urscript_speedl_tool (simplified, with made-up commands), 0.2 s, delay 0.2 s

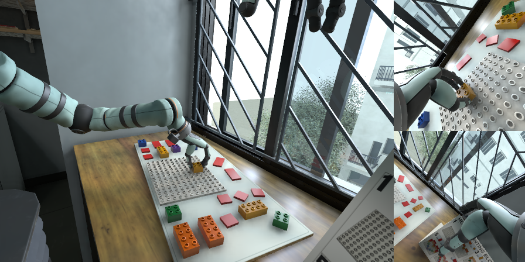R 84 -47 211, 0 100 0, 88 0 48, 81, tips 13 -10 103, 18 89 104, 3 90 105. L 17 315 575, 0 100 1, -94 0 -34, 25, tips 13 -20 104, 21 -58 105, 4 -58 105. Camera 356, 2 33 94, 100 -5 0

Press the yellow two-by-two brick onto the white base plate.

right: speedl(in_tool([0.000, 0.000, 0.000, 0.00, 0.00, 0.00]), a=5)
right: rq_move(0)
right: set_thumb([0.000, 0.000, 0.000])
right: set_index([0.000, 0.000, 0.000])
right: set_middle([0.000, 0.000, 0.000])
left: speedl(in_tool([0.011, 0.001, 0.004, 0.00, 0.00, -0.07]), a=5)
left: rq_move(221)
left: set_thumb([0.000, 0.000, 0.000])
left: set_index([0.000, 0.000, 0.000])
left: set_middle([0.000, 0.000, 0.000])
